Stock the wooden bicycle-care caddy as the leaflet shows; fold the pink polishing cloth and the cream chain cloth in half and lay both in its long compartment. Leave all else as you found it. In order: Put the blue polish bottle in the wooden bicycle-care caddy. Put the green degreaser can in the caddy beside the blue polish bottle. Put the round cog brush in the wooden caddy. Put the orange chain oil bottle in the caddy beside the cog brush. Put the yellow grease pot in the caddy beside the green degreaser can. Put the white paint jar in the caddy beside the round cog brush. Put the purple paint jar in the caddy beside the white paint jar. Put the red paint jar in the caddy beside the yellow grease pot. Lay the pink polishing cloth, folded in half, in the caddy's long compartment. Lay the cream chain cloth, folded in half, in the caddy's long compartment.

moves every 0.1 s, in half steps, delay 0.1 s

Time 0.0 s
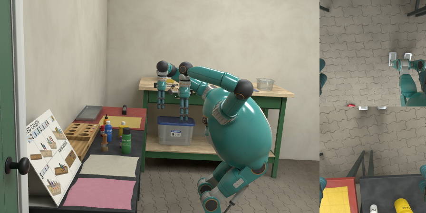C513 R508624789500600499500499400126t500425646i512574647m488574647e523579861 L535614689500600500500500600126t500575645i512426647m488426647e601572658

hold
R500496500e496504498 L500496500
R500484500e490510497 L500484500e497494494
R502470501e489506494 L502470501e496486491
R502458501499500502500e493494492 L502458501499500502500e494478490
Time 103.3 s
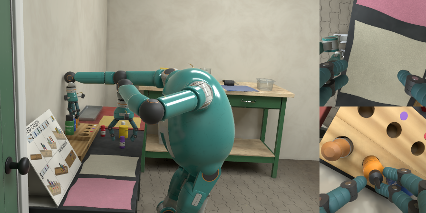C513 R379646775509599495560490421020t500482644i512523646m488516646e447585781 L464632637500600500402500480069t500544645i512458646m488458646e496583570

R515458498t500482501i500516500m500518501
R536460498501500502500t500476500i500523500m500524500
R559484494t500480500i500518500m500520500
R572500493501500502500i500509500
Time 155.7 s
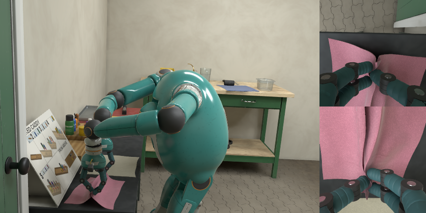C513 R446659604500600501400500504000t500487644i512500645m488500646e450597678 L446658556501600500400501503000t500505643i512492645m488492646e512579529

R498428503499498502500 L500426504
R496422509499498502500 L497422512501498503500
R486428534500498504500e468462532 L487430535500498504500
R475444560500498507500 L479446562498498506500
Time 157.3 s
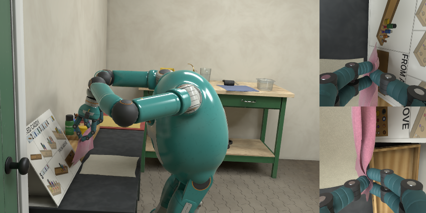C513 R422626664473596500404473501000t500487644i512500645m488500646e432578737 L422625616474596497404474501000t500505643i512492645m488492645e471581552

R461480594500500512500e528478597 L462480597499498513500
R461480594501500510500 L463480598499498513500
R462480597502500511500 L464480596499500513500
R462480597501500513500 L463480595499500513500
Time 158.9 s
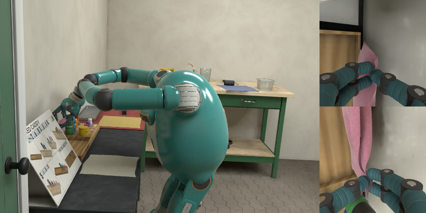C513 R380631719444583500417444500000t500487644i512500645m488500646e453580781 L380630671444582491417444501000t500505643i512492645m488492645e448583610

hold
hold
hold
hold
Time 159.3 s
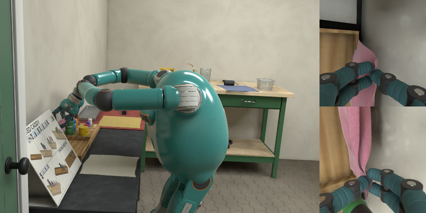C513 R379632719443582500418443500000t500487644i512500645m488500646e452580781 L379631671444582491417444501000t500505643i512492645m488492645e448583611

R500498500
hold
R500498500
hold
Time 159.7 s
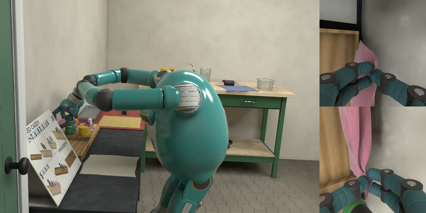C513 R379632719443583500417443500000t500487644i512500645m488500646e452580781 L379631671444582491417444500000t500505643i512492645m488492645e448583611

hold
hold
hold
R503518499 L502518501
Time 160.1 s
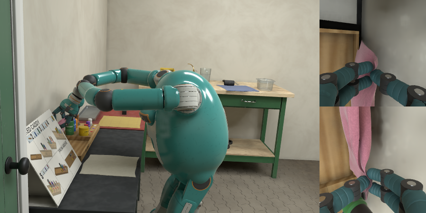C513 R379631719443583500417443500000t500487644i512500645m488500646e452580781 L379631671444582491417444500000t500505643i512492645m488492645e448583611

R504536500 L504538500
R506548502 L506548502
R506548502 L507546504499500502500
R506550502 L508548503
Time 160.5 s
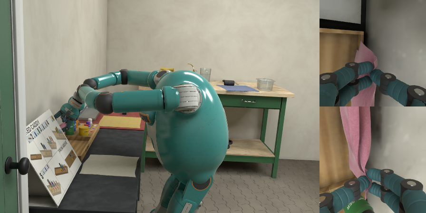C513 R380639719444583500417444500000t500487644i512500645m488500646e453584781 L380639671444582491418443501000t500505643i512492645m488492645e449588611

R508548503 L509548501498498499500
R516544501501500491500 L516544501499498490500
R526540500500500481500 L525540502500500481500
R535536501500500474500 L533536500498500473500
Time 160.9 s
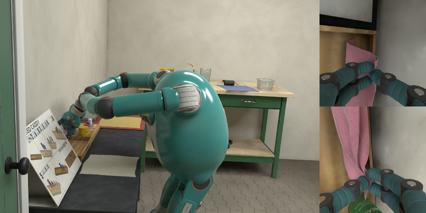C513 R382648719446584500416446500000t500487644i512500645m488500646e453588781 L383648671446583490416446500000t500505643i512492645m488492645e449592612

R539534502499500468500 L539532499499500468500
R540530500499500464500 L540528500501500465500
R539528499501500465500e489498488 L540530500501500465500
R539528499501500469500 L539528499499502468500
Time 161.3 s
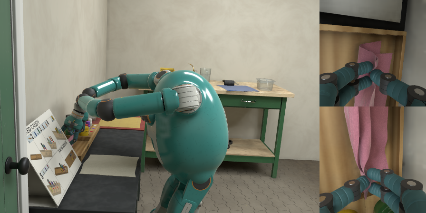C513 R391656719466594500406466500000t500487644i512500645m488500646e452589779 L391655671466593490406466500000t500505643i512492645m488492645e450595614

R536526499500500471500 L536524499498502473500
R531520501499500476500 L531520501500500478500
R523512501501500484500m500494497 L523514501501500484500
R514506500500500493500t500504498i500500499m500499498 L513506499499500490500t500501500i500500499m500501499
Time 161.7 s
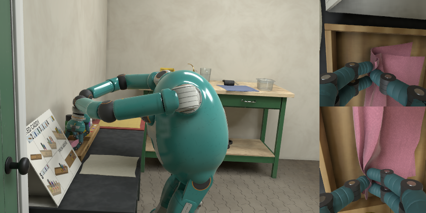C513 R399661719486599500401486500000t500487644i512500645m488500646e451590777 L399661671486598490401486501000t500505643i512492645m488492645e451597617

Rt500498500i500510501m500510500 Lt500508502i500494501m500495501
Rt500494501i500517501m500517501 Lt500513503i500490502m500490501
Rt500493502i500516501m500517501 Lt500512502
Ri500510501m500510501
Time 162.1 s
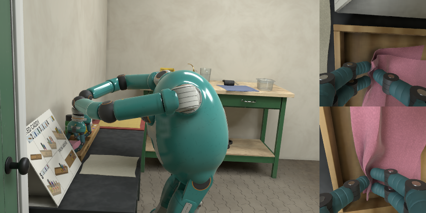C513 R401662719489599500401489500010t500484645i512511646m488511646e451590777 L401662671490599489400490501011t500514645i512486646m488486646e451597617

hold
hold
hold
R510490499 L510490499
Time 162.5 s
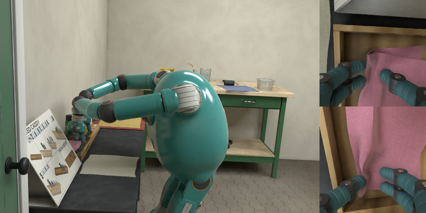C513 R401662719489599500401489501020t500481646i512518647m488518647e451590777 L401662671490599489400490501019t500519645i512482647m488482646e451597617

R521476501 L520476499
R522460500 L523460498
R519454500 L519454500
R514456500 L514458500
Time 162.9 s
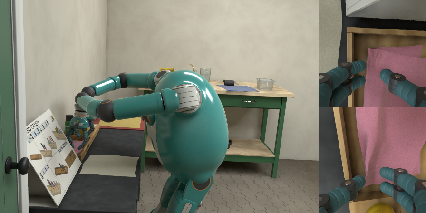C513 R404656719489599500401489501020t500481646i512518647m488518647e452588779 L405655671490599490401490501019t500519645i512482647m488482646e450596614

R511466502 L510466499
R506480499 L506480499
hold
R500500500 L500500500
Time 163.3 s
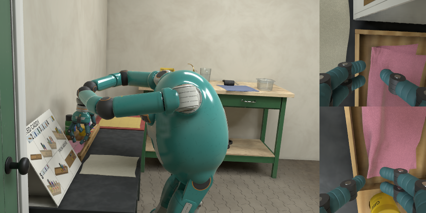C513 R406650719489599500401489501020t500481646i512518647m488518647e453584781 L407649671490599490401490501019t500519645i512482647m488482646e449592612

hold
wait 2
R514500485501500498500t500492500i500508500m500508500 L515500484t500509500i500491500m500491500
R533500467t500484500i500516500m500517500 L533500467501500498500t500517500i500483500m500483500
R551498450500500496500t500477500i500523500m500523500 L550498449505500496500t500523500i500477500m500477500
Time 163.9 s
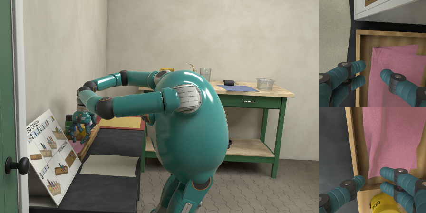C513 R408650717490600500400490501028t500477646i512522647m488522647e452585780 L409649669490599490400490501028t500524645i512478647m488478647e450593607

R563498439e480504475 L560498436506500494500
R568498435500502496500 L566498431505502496500
R568498435499502494500 L568498432503502495500
R568500435499500494500 L568500432504502493500
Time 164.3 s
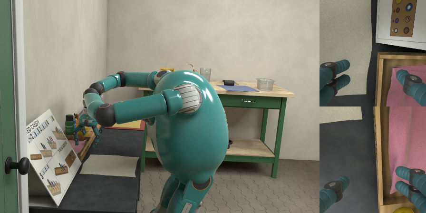C513 R420649706492600501400492501066t500458646i512541647m488541647e449586776 L420649657492599493400492501066t500543645i512459647m488459647e452596592

R570500436500500496500 L567500434504500493500
R569498433500502496500 L568498432504500493500
R569498433499502494500 L568498432504502493500
R567498436500500493500 L566498435504502493500
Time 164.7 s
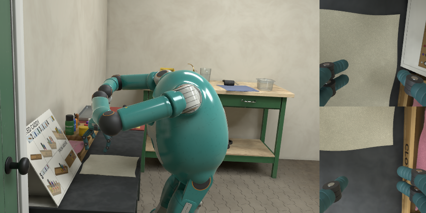C513 R435649691496600500400496502068t500457646i512542647m488542647e443590765 L435649643496600497400496502068t500544645i512458647m488458647e459598574

R562498440 L560500441503502495500
R548498455499500497500 L546500454502500497500
R531500470499502497500 L531500467502500497500
R514500485 L514500485
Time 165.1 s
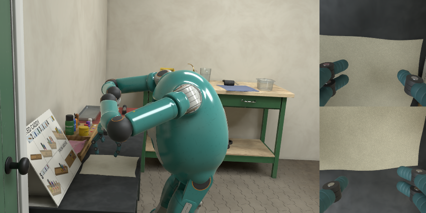C513 R449649679499600500400499502068t500457646i512542647m488542647e437594752 L448648630499600500400499503068t500544645i512458647m488458647e469599559

hold
hold
hold
hold
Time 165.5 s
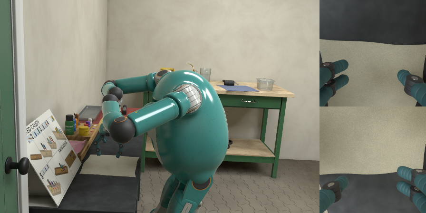C513 R451649677500600500400500503068t500457646i512542647m488542647e437595750 L450648628500600500400500503068t500544645i512458647m488458647e470599557

L500498500
hold
hold
hold
R503526499 L496526500
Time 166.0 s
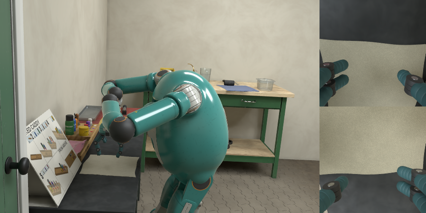C513 R450649677500600500400500503068t500457646i512542647m488542647e437595750 L450648628500600500400500503068t500544645i512458647m488458647e470598557

R503554499 L494552498
R503568499 L494566498498500499500
R500566500e509530501 L494566498
R500556500 L497556501
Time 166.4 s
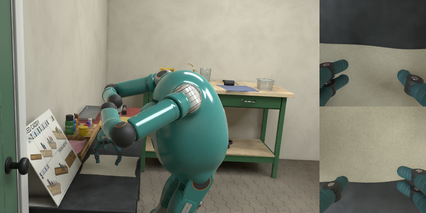C513 R451662677500600500400500503068t500457646i512542647m488542647e439602750 L449661628501600499400501503068t500544645i512458647m488458647e472605558

R500542500 L499542502
R500522500500498500500 L500522500
hold
hold
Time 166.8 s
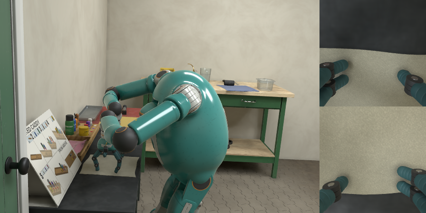C513 R451667677500600500400500502068t500457646i512542647m488542647e440605750 L449667628500600499400500503068t500544645i512458647m488458647e473608558

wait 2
R502504501 L500504500
R500508500 L500506500
R500508500 L500508500501500498500
R500508500 L500508500
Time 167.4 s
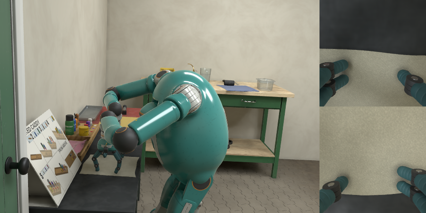C513 R451668677500600500400500502068t500457646i512542647m488542647e440605750 L449667628500600499400500503068t500544645i512458647m488458647e473608558

R500510500m500501500 L500508500
Ri500501500 L500508500
L500508500
Rm500502500 Lm500499500
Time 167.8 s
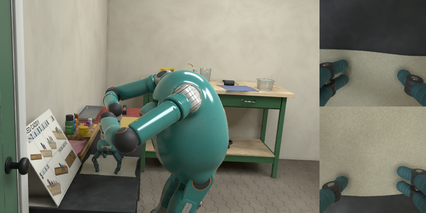C513 R451668677500600500400500502068t500456646i512542646m488542646e440605750 L449668628501600500400501503068t500544645i512458646m488458646e474609558

hold
Ri500502500
R500508500t500504500i500496501m500496501 Lt500495500i500504500m500504500
R498508499t500512500i500488500m500488500 L497508501t500488500i500512500m500512500
R496506500 L496506500
R496506500t500499500i500488500m500488500 L496506500t500501500i500500501m500512500
R494506501t500497500i500488500m500488500 L496506500t500503500i500498500m500512500
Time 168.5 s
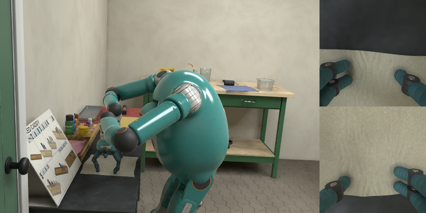C513 R451668677500600500400500502058t500460646i512535647m488536647e440605750 L448668628501600500400501503058t500539646i512461647m488465647e473609558

R494506501i500488500m500488500 L493506500t500504500m500512500
R496508502i500488500m500488500 L491506499m500512500
R497508501i500487500m500500499 L490506501t500487498i500510499m500510498
R499508502t500508499i500495498m500494498 L488506500t500472493i500522496m500521493
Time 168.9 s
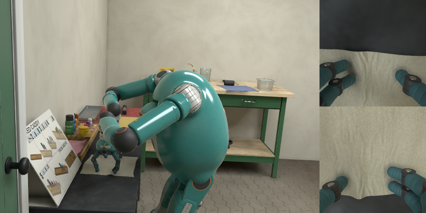C513 R449668677499600500400499502055t500456646i512527647m488528647e440605750 L448668628502600500400502503057t500539645i512461646m488468648e473609559

R499508502t500523496i500485495m500484495 L488506500t500462487i500529493m500531489
R499508502t500535490i500475491m500475492 L493504500t500469487i500526492m500528490
R493506500t500537488i500474490m500475491 L493500500t500480492i500521494m500520494
R492504502t500528489i500479492m500479493 L493500500t500490498i500514497m500513498
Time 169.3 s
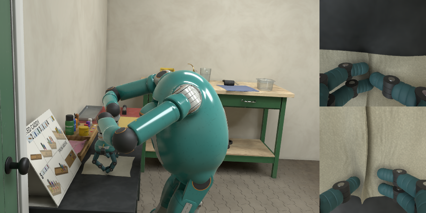C513 R448669677500600500400500502011t500482640i512509641m488510641e440605750 L446669628501600500400501503000t500502634i512490640m488496638e473609559

R502498501t500515495i500484496m500484496 L502500501t500516512i500491508m500487508
Rt500510497i500487497m500488497 Lt500510508i500493505m500494504
Rt500511496i500487496m500487496 Lt500494499i500506499m500507498
Rt500514494i500486494m500485494 L501502498t500475486i500520491m500521490
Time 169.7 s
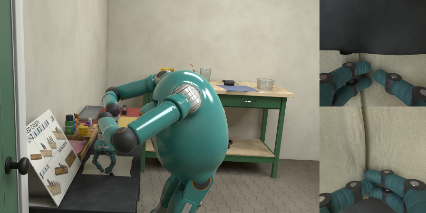C513 R448669677500600500400500502000t500494638i512497640m488499640e440605751 L446668628501600500400501503003t500510643i512489644m488492644e473609559

Rt500516492i500484493m500483493 Lt500476485i500520491m500520490
Rt500490507i500519506m500518506 Lt500515506i500488505m500486504
R501502498t500495506i500506505m500506505 Lt500508507i500494505m500495505
R501506498t500497505i500503504m500502504 Li500497504m500497504
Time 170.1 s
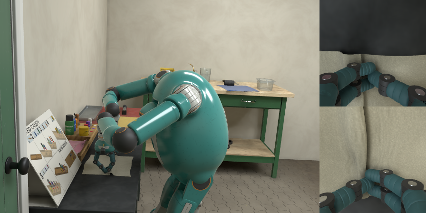C513 R448669677500600500400500502000t500492642i512502644m488503644e440605751 L446669628501600500400501503000t500505641i512493644m488494644e473609559

R500510500t500500503i500499502m500499502 Lm500501502
Rt500502502i500497501m500497501 L500508500t500497501i500502501m500503501
R502512501t500503501 Lt500496501i500503501m500504501
R502510501t500503501 Lt500496500i500504500m500505500
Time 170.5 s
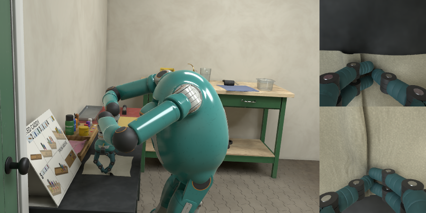C513 R448668677500600500400500502000t500493645i512503647m488503647e440605750 L446668628500600500400500503000t500507646i512493646m488494647e473608559

Rt500503499i500496499m500496499 Lt500501500i500505500m500501500
R502510501t500507497i500493497m500493497 L500510500t500501499i500506500
R502508501t500510495i500490495m500490495 L500508500t500494498i500502499m500505498
Rt500508496 L500506500t500490496i500504497m500508497
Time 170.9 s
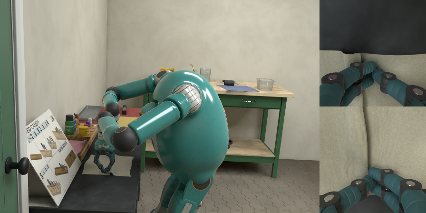C513 R448668677500600500400500502000t500496645i512501647m488501647e440605750 L446668628501600500400501503000t500508646i512497647m488495647e473608559

Lt500488495i500506496m500509496
hold
hold
R503490499 L497488501
R503476499 L499474502
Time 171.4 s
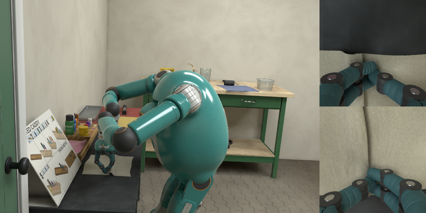C513 R448668677500600500400500502000t500497644i512501646m488500646e440605750 L446668628501600500400501503000t500502644i512497646m488497646e472608559

R501464498 L499464502
R501462498 L502464501
R500466500 L502468501
R500474500 L500474500t500497499i500502500m500503499
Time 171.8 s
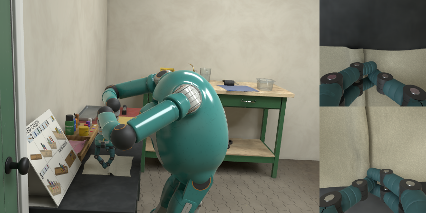C513 R448661677500600500400500502000t500497644i512500646m488500646e439601750 L446661628501600500400501503000t500502644i512497646m488497646e471605559

R500488500t500498501i500503500m500503500 L500486500500500500500
Lt500498499i500502499m500503499
Ri500502500 Lt500501500i500499500m500500499
R500500500 Lm500500499
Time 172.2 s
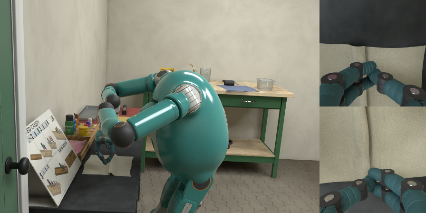C513 R448658677500600500400500502000t500496644i512503646m488502646e438600750 L446657629500600500400500503000t500503645i512497646m488497647e471603559

Li500501500
Lt500499500m500502500
Rt500498500 Lm500501500
Lt500499500i500500499
Lt500501500i500499500
Rt500499500i500500499
hold
Lt500499500i500501500
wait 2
Rm500501500 Lt500501500
Li500500499
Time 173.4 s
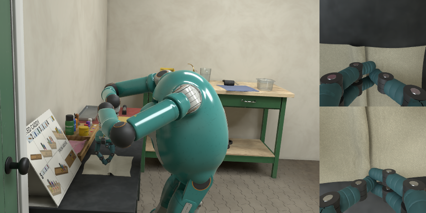C513 R448658677500600500400500502000t500496643i512503646m488503646e438600750 L446658629501600500400501503000t500504645i512496646m488496647e471604559

Rt500498500
Ri500501500 Lt500499500
Rm500501500 Lt500499499i500501500
Rt500498501 Lm500501499
hold
Ri500501501m500502501
Lt500499500
Rt500493501i500506501m500507501 Lt500504500i500496500m500496500
Rt500482502i500517502m500518502 Lt500515501i500485501m500485501
Rt500475502i500522501m500523501 Lt500525501i500480501m500476501
Rt500479501i500522500m500522500 Lt500522501i500479501m500478501
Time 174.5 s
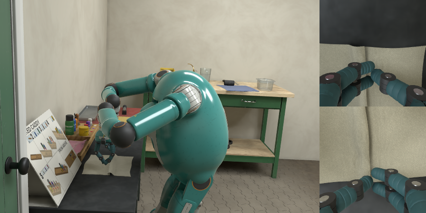C513 R448658677500600500400500502004t500488644i512509647m488509647e438600750 L446658629501600500400501503000t500509645i512492646m488492646e471604559

Ri500514500m500514500 Li500486500
Rt500496500i500507500m500506500 Lt500505500m500495500
Lt500501500
R500502500t500501500
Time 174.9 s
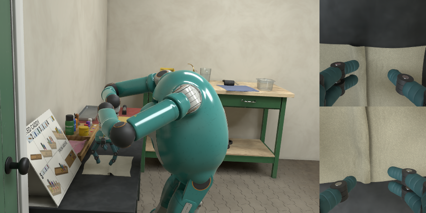C513 R448658677500600500400500502044t500468645i512529647m488530647e438600750 L446658629501600500400501503041t500530646i512472647m488471647e471604559

R499510497500502500500 L504512500
R499522494i500500499 L509524501
R499530494t500501500i500499499m500499499 L510532499
R499530497i500499500 L506532499
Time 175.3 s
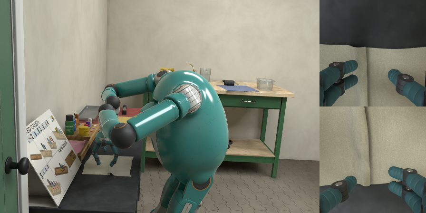C513 R448660676500600500400500503044t500469645i512530647m488530647e438601750 L447660629501600500400501503042t500530646i512471647m488471647e471605559

R501528498 L502528501
R500524500 L502524501
R500516500 L500516500
R500506500 L500506500
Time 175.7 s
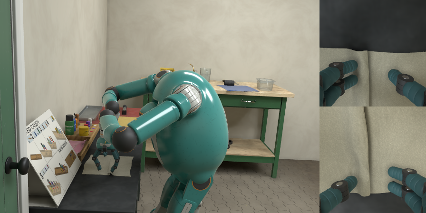C513 R448666676500600500400500503042t500470645i512529647m488529646e439604749 L448666628501600500400501503042t500530646i512471647m488471647e473608559

hold
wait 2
R500502500 L500502500
R500506500 L500506500
R500508500 L500508500
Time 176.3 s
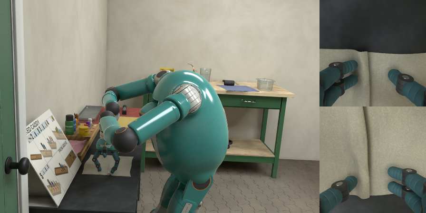C513 R448667676500600500400500503042t500470645i512529647m488529646e440605749 L448667628501600500400501503042t500530646i512471647m488471647e473609559

R500508500 L500506500
R500508500 L500508500
R500510500 Lm500499500
hold
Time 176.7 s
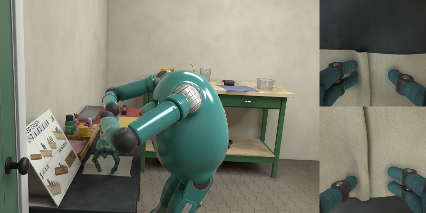C513 R448668676500600500400500503042t500470645i512529647m488529646e440606749 L448668628501600500400501503042t500530646i512471647m488471647e473609559

Lm500499500
Rm500500501
Rt500501501
Rt500502501i500498500m500499501 Lt500498500i500502500m500502500
R500508500t500506499i500495499m500496499 L500506500t500494499i500504499m500504499
Rt500515496i500488497m500488497 Lt500487497i500509498m500509498
R500506500t500521493i500484496m500483496 Lt500481495i500514497m500514497
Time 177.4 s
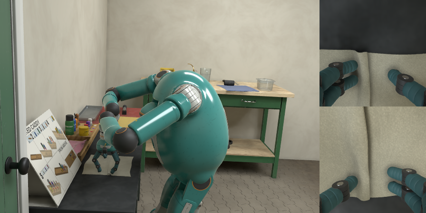C513 R448668676500600500400500503036t500473645i512524645m488528646e440606749 L447668629500600500400500503036t500527645i512473646m488475646e473609559

Rt500520493i500486496m500483496 Lt500482494i500515497m500513497
Rt500513496i500489498m500485497 Lt500486495i500516497m500512497
R500502500t500503500i500495500m500493499 Lt500512504i500496502m500492502
R497504501t500481507i500513504m500512504 L500502500i500490504m500489504
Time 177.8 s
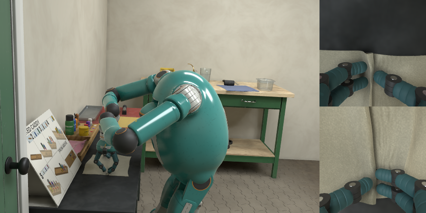C513 R448669676500600500400500503001t500492639i512510642m488511642e440606749 L448669628501600500400501503005t500509639i512486643m488487643e473609559

R500500500t500476508 L500500500t500514505i500488504
Rt500480506i500514504m500514504 Lt500507502i500489503m500493502
Rt500484504i500510503m500510503 Lt500505501i500490502m500494501
Rt500487503i500507502m500507502 Lt500504501i500490502
